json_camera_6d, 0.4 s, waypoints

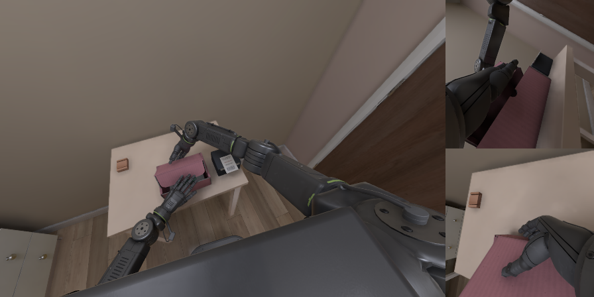R -236 53 682, -52 85 -5, -26 -10 96, 74, tips 13 -4 105, 18 83 106, 3 83 105, -11 83 102, -22 82 89. L -158 190 645, 19 -11 98, -56 80 20, 25, tips 46 -87 62, 22 -120 81, 3 -129 86, -15 -122 82, -35 -107 66. Base. Head -15 54. Camera 1472, 0 -59 -81
{"right": {"position": [-0.236, 0.053, 0.682], "rotation": [-0.813, -0.515, -0.272, -0.259, -0.098, 0.961], "gripper": 0.074, "thumb": [0.013, -0.004, 0.105], "index": [0.018, 0.083, 0.106], "middle": [0.003, 0.083, 0.105], "ring": [-0.011, 0.083, 0.102], "little": [-0.022, 0.082, 0.089]}, "left": {"position": [-0.158, 0.190, 0.645], "rotation": [0.806, 0.585, -0.087, -0.561, 0.803, 0.203], "gripper": 0.025, "thumb": [0.046, -0.087, 0.062], "index": [0.022, -0.120, 0.081], "middle": [0.003, -0.129, 0.086], "ring": [-0.015, -0.122, 0.082], "little": [-0.035, -0.107, 0.066]}, "base": [0.000, 0.000, 0.000], "head": [-0.262, 0.942]}

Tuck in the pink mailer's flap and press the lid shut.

{"right": {"position": [-0.234, 0.061, 0.681], "rotation": [-0.779, -0.495, -0.385, -0.293, -0.254, 0.922], "gripper": 0.074, "thumb": [0.013, -0.003, 0.104], "index": [0.018, 0.083, 0.106], "middle": [0.003, 0.082, 0.106], "ring": [-0.011, 0.082, 0.102], "little": [-0.024, 0.085, 0.087]}, "left": {"position": [-0.150, 0.206, 0.640], "rotation": [0.867, 0.455, -0.205, -0.462, 0.887, 0.013], "gripper": 0.025, "thumb": [0.046, -0.087, 0.063], "index": [0.022, -0.120, 0.081], "middle": [0.003, -0.129, 0.086], "ring": [-0.017, -0.118, 0.085], "little": [-0.036, -0.107, 0.064]}, "base": [0.000, 0.000, 0.000], "head": [-0.262, 0.942]}
